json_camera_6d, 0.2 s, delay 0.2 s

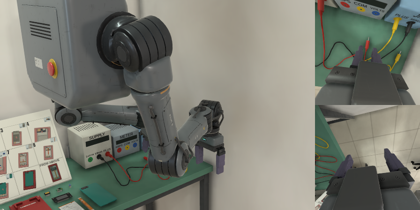R 188 217 1407, 4 95 31, 60 23 -76, 94. L -39 183 1682, -20 80 57, 78 -23 59, 28. Base. Camera 764, -4 -95 -31
{"right": {"position": [0.188, 0.217, 1.407], "rotation": [0.796, -0.216, 0.565, 0.604, 0.227, -0.764], "gripper": 0.094}, "left": {"position": [-0.039, 0.183, 1.682], "rotation": [-0.599, -0.560, 0.572, 0.776, -0.228, 0.588], "gripper": 0.028}, "base": [0.000, 0.000, 0.000]}

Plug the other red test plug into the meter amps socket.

{"right": {"position": [0.188, 0.217, 1.407], "rotation": [0.796, -0.216, 0.565, 0.604, 0.227, -0.764], "gripper": 0.094}, "left": {"position": [-0.045, 0.209, 1.699], "rotation": [-0.580, -0.566, 0.586, 0.792, -0.222, 0.569], "gripper": 0.028}, "base": [0.000, 0.000, 0.000]}
